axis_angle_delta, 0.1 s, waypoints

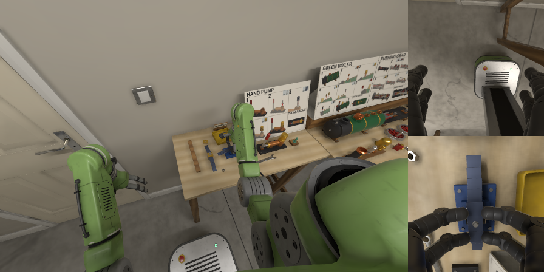R 501 -313 49, 0 0 -100, 100 -2 0, 15, tips 18 -16 130, 18 14 130, -18 15 131, -18 -16 130. L 402 221 94, 0 0 -100, 0 -100 0, 126, tips 18 74 147, 18 -74 147, -18 -74 147, -18 74 147. Base. Camera 106 -23 708, 61 -19 -77, -30 -95 0

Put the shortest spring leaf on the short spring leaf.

right position: 0.0 0.1 -0.6; rotation: -0.23 -0.90 -0.38 0.2; gripper: 0.0; thumb: 0.0 0.2 -0.1; index: 0.0 -0.3 -0.1; middle: 0.0 -0.4 -0.2; ring: 0.0 0.6 -0.3
left position: 0.0 0.0 0.0; rotation: -0.31 -0.95 -0.02 0.1
base: 0.1 0.1 0.0
